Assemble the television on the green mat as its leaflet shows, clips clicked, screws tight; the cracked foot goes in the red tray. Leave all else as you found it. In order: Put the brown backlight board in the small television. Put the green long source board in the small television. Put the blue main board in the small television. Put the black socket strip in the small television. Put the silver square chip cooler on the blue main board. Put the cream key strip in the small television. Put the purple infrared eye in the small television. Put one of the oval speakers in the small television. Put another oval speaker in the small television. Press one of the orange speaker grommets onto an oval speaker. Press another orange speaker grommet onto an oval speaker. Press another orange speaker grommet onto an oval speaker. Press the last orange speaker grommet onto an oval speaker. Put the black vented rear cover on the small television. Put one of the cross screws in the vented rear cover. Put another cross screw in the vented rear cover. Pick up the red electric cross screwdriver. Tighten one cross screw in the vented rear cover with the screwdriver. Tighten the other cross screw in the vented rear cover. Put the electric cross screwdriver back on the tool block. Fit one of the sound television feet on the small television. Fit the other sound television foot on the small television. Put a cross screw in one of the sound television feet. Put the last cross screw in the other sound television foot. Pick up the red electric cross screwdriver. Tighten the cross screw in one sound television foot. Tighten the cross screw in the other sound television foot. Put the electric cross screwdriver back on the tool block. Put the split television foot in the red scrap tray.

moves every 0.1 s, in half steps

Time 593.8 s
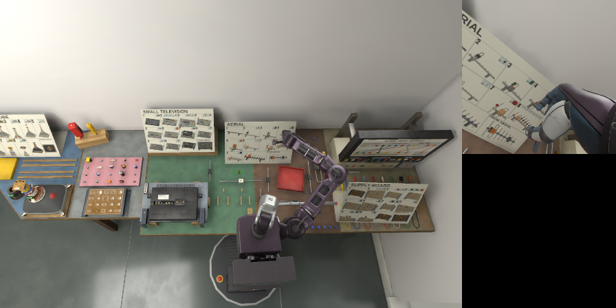C564 R580863442499600500511500599020t513517604i513562605m505536563r492534556l482533550e626816371

B492474495
B494479495
B495483496
B496487497
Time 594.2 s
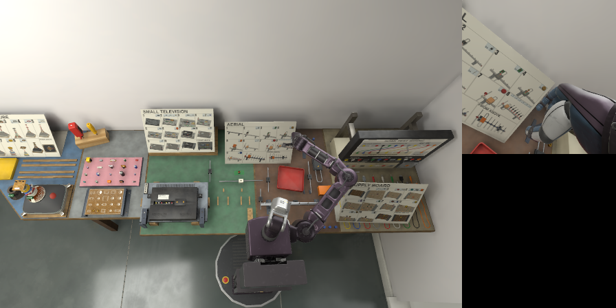C564 R591863439499600500512500599020t513517604i513562605m505536563r492534556l482533550e637816368

B497492499
hold
hold
hold
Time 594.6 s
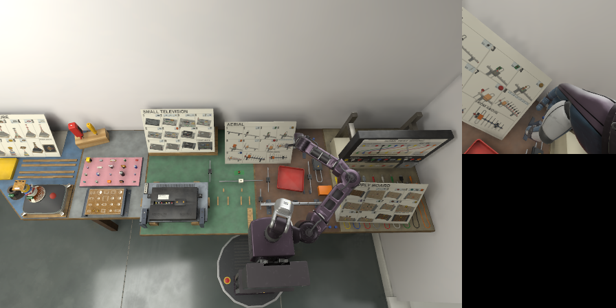C564 R594863438499600500513500599020t513517604i513562605m505536563r492534556l482533550e639816367

hold
hold
hold
hold
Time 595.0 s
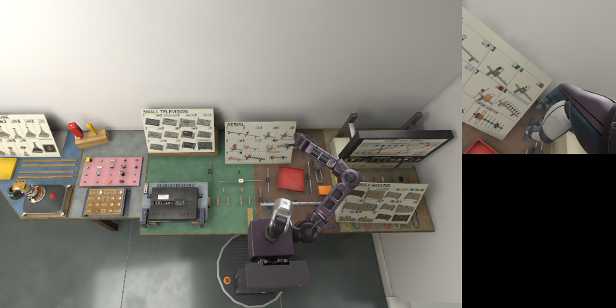C564 R594863438499600500513500599020t513517604i513562605m505536563r492534556l482533550e639816367

R496498498
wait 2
R508502502
R522506509
R547516522
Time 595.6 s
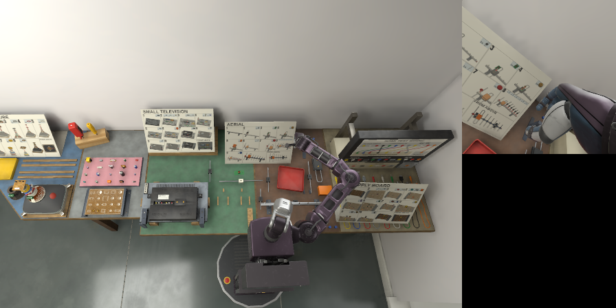C564 R595864439500600500513500599020t513517604i513562605m505536563r492534556l482533550e640817366

R567522535
R588528543
R598532549
R594538549
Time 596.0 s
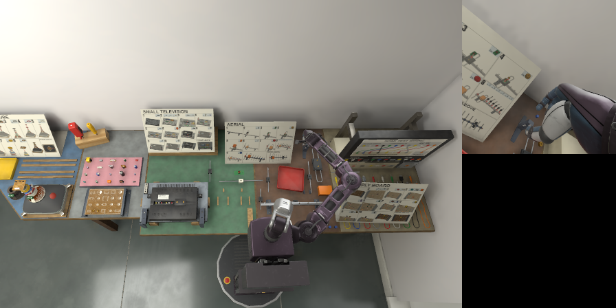C564 R611869447499600499513501599020t513517604i513562605m505536563r492534556l482533550e642821365

R582544545e494520508
R561556543
R544570541
R523582534
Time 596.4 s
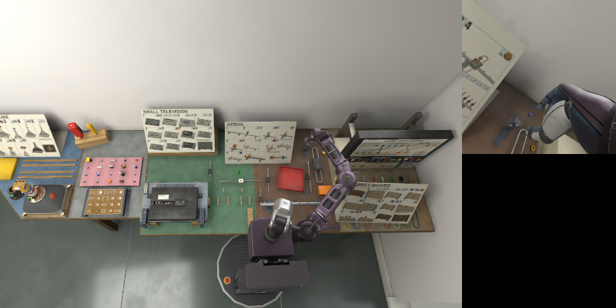C564 R625880456499600499513501599020t513517604i513562605m505536563r492534556l482533550e639826368

R506582528
R497564519
R496542512
R497520505
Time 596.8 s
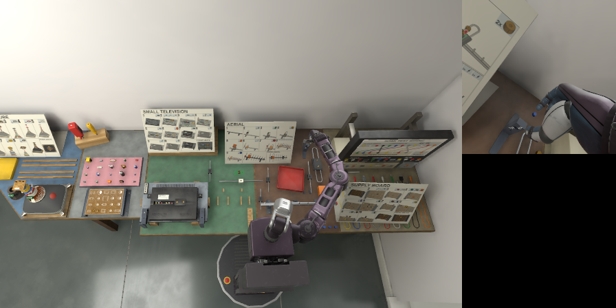C564 R626893461499600500513500599020t513517604i513562605m505536563r492534556l482533550e634834372

R496506500501500498500
R496498498
hold
hold
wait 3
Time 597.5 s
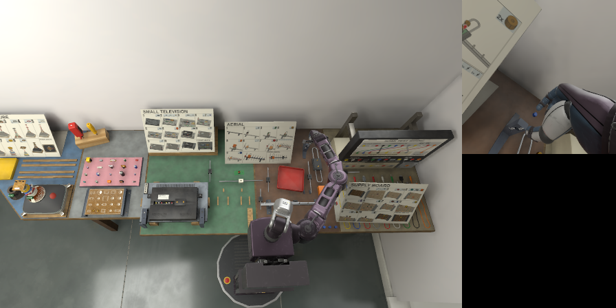C564 R626894461500600500513500599020t513517604i513562605m505536563r492534556l482533550e633835373

hold
R496498498
hold
hold
R498498499
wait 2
R499506497
R499516497
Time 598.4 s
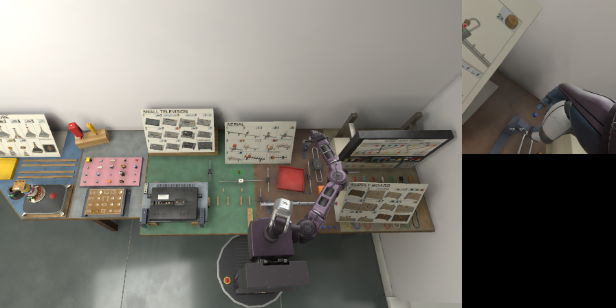C564 R626894461500600500513500599020t513517604i513562605m505536563r492534556l482533550e633835373

R499532497e491512504
R501544498
R502552496
R499550497
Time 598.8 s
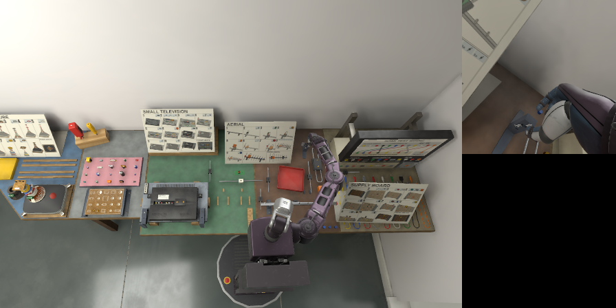C564 R626904461500600500513500599020t513517604i513562605m505536563r492534556l482533550e631838374

R499536497
R498520499
R499508497
hold
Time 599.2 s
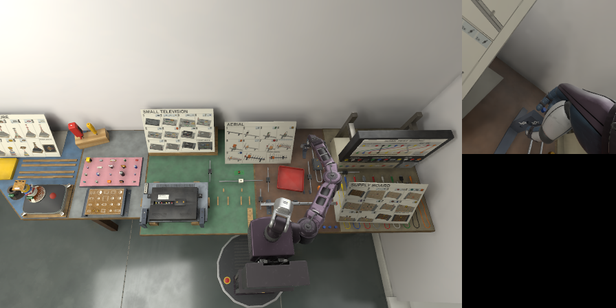C564 R626908461500600500513500599020t513517604i513562605m505536563r492534556l482533550e629842375

hold
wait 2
Rt500505500i500495500
hold
Rt500505500i500495500
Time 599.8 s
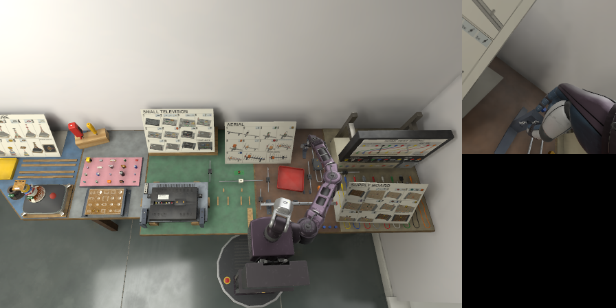C564 R626908461500600500513500599014t513521604i513558605m505536563r492534556l482533550e629842374

Rt500504500i500495500
Rt500504500i500495500
Rt500504500i500495500
Rt500504500i500495500
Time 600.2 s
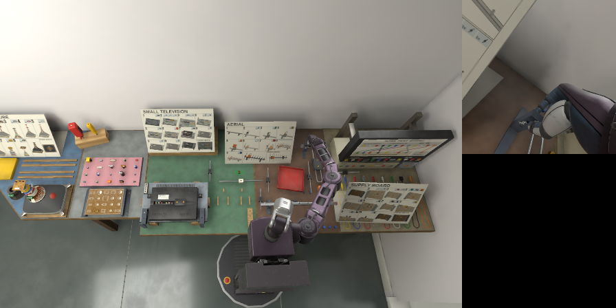C564 R626908461500600500513500599007t513525604i513552605m505536563r492534556l482533550e629842374

Rt500504500i501495500
Rt500504500
Rt500502500i500499500
Rt501512496i502487495m500500499r500500499l500500499
Rt502523490i504476488m500500497r500500497l500500498
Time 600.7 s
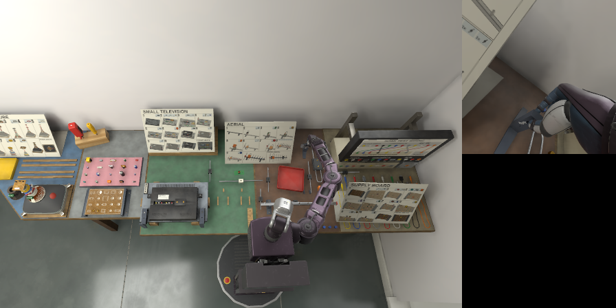C564 R626908461500600500513500599004t513527605i513550606m505536563r492534556l482533550e629842374

R496492498t503528486i505471484l501500498
R496480498t503526487i505473485m500500497l501500498
R497456496t504528486i505471484m500500497r500500498l501500498
R497428496t504527487r500500498
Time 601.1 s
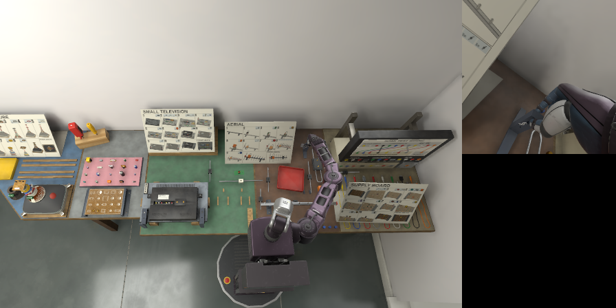C564 R626906461500600500513500599000t512529604i514548605m505536559r492533553l483533548e631840374

R494406490i505472485m500500497r500500498l500500498
R487390477t504525488i505474486r500500498l500500498
R478394459t504523490i504476488m500500497r500500498
R471408444500502500500t504521491i504478489r500500498l500500498e545442460
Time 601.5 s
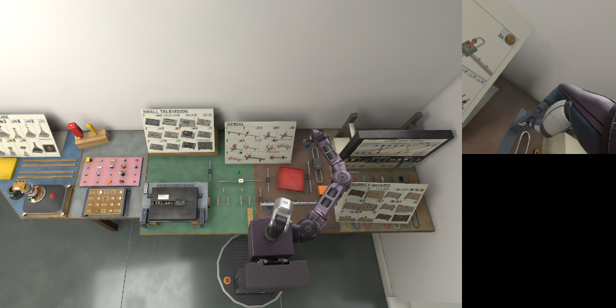C564 R625888459500600500513500599001t512529604i514548605m505537556r492533550l482533545e638830369

R462434430t504520492i504479490m500500498r500501498l500501498e543450457
R456456421t503519493i503480491m500501498
R450476411t503518493
R446488404i503481492r500501499l500501499
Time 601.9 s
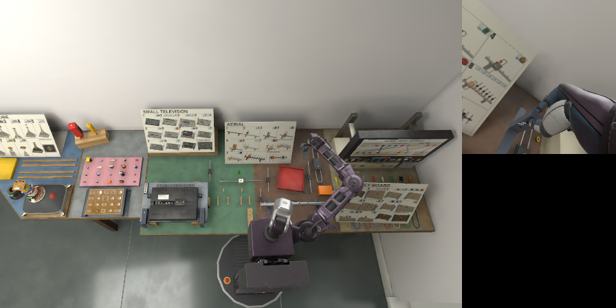C564 R617876443500600501514499599002t513529604i515548605m506537553r492534548l482534543e646823361

R443500398
R443510398
R445524406497502501500
R450544413r499501499
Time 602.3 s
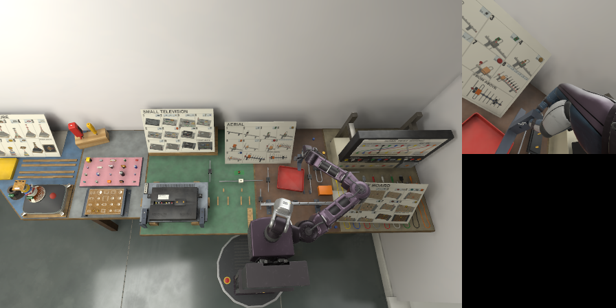C564 R607876427500600501514499599002t513529604i514549606m506538553r492535547l482535543e651824354

R457566426t503517494
R466586440i503481492e501530503
R476594456i503482492r500501500e493530510
R482592470
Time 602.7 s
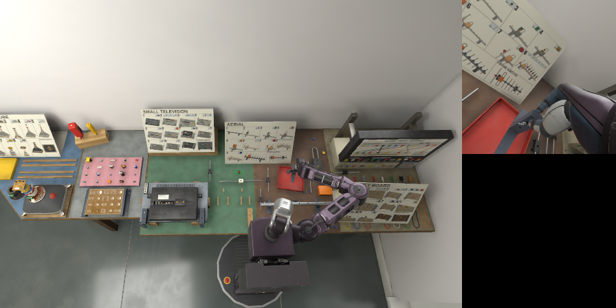C564 R599892413500600500515500599002t514528604i513548605m506538553r491536547l482535543e651829354

R489578483
R495556493
R497532496
hold
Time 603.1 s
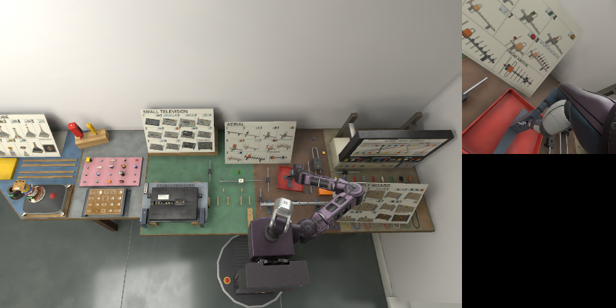C564 R598904411500600500514500599002t514528604i513548605m506538553r492536547l482535543e650834356

R498502499t502519493
hold
hold
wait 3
R498500499503498499500
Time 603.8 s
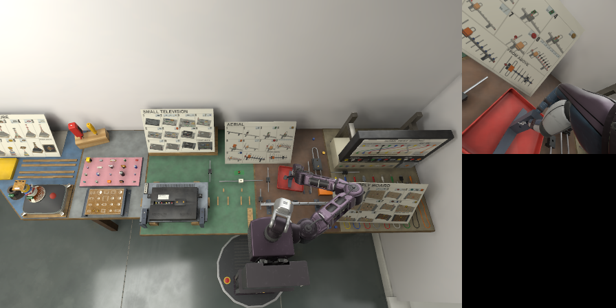C564 R598905411500600500514500599002t514528604i514548605m506538553r492536547l482535543e650835356

R499500497505496498500
R499500497505494498500
R499502497
R496504498
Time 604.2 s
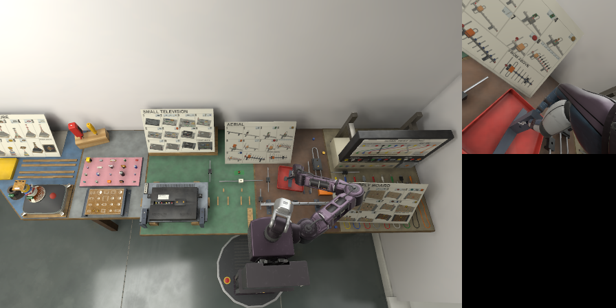C564 R598905411501600503512497599002t514528604i514548605m506538553r492536547l482535543e650835355

R498506499
R498506499
R498506499
R498506499
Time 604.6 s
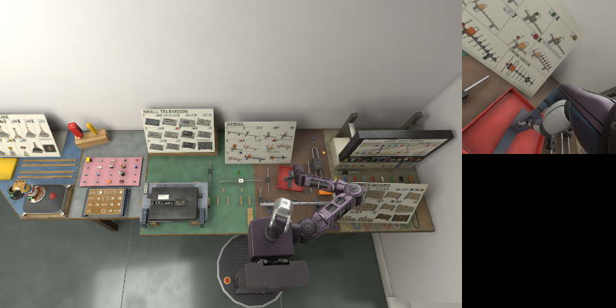C564 R598906411501600503511497599002t514528604i514548605m506538553r492536547l482535543e650836355

R498508499
hold
hold
R498498499
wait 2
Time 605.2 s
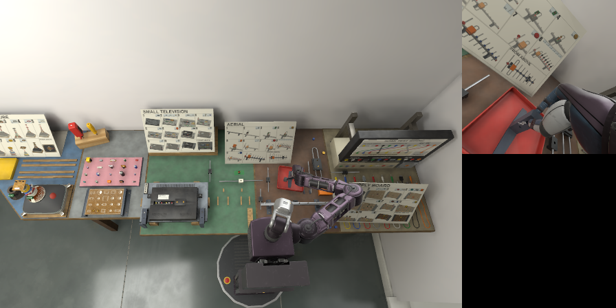C564 R598907411501600503511497599002t514528604i514548605m506538553r492536547l482535543e650836356

R498500499
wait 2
Rt500512496i502488496
Rt500503499i500497499
Rt500498500i500501500
Rt501496500i500503500
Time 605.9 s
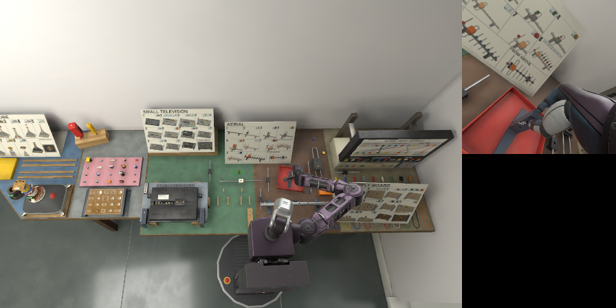C564 R598907411501600503511497599003t513527604i513549606m506538553r492536547l482535543e650836356

Rt501494500i500507500m500500501r500500501l500500501
Rt500481500i500521499m500499504r500499504l500499502
Rt499478500i499525499m500499503r500499503l501498503
Rt499483500i500518500m500499506r500498505l501499504
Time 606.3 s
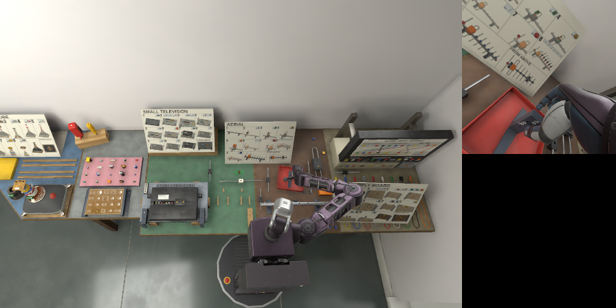C564 R598907411501600503511497599028t514511605i513568605m506537556r492535550l482534544e650836356

Ri500508500m500500505r500500503
Rm500500505r500501503l500500502
Rr500500502l500500501
Rl500500501
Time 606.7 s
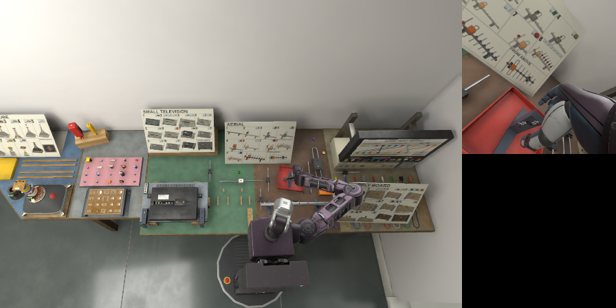C564 R598907411501600503511497599041t513503605i513576605m506536562r492535554l482533548e650836356

Rm500500501l500500501
Rr500499501l500500501
R498496499l500500501
R498486499l500500501
R498472499r500500501
R496448498
